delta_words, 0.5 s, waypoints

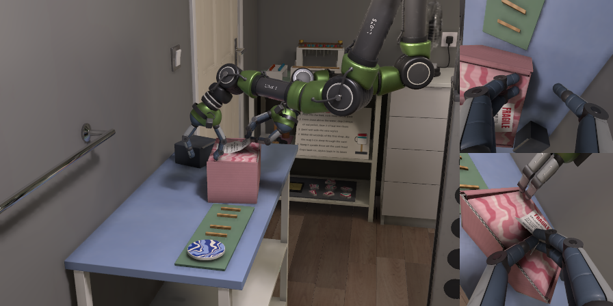R 54 534 1681, -87 47 -14, -46 -69 56, 0, tips 0 -5 144, 12 4 145, -12 4 145. L -84 552 1589, -8 100 0, -99 -8 -7, 53, tips 0 36 145, 12 -35 147, -12 -35 147. Base. Camera 702, -1 33 94, 100 2 0

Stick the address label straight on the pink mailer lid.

R left 1 up 2 tipleft 6 open 1t500503499i500496498m500495498 L down 5 tipaway 0 open 1t500500500i500498501m500499501 B500500500
